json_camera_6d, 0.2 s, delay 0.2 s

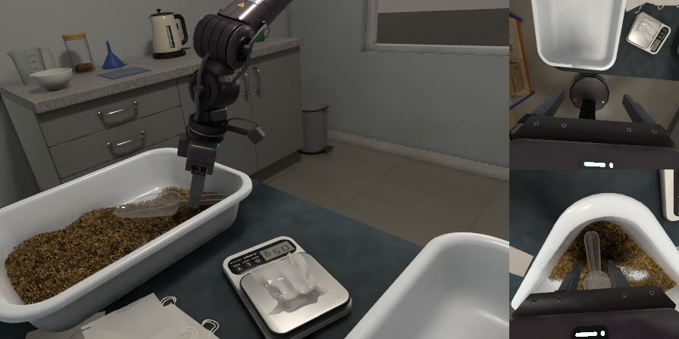R -112 45 688, -22 88 43, 1 45 -90, 50. L 312 -144 323, 10 89 44, -70 -26 67, 110. Camera 401, -9 -89 -44
{"right": {"position": [-0.112, 0.045, 0.688], "rotation": [0.976, 0.187, 0.108, 0.014, 0.445, -0.895], "gripper": 0.050}, "left": {"position": [0.312, -0.144, 0.323], "rotation": [-0.710, 0.374, -0.597, -0.697, -0.256, 0.669], "gripper": 0.110}}

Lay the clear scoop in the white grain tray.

{"right": {"position": [-0.113, -0.015, 0.658], "rotation": [0.977, 0.186, 0.107, 0.014, 0.445, -0.895], "gripper": 0.090}, "left": {"position": [0.312, -0.144, 0.324], "rotation": [-0.710, 0.373, -0.597, -0.698, -0.257, 0.669], "gripper": 0.110}}
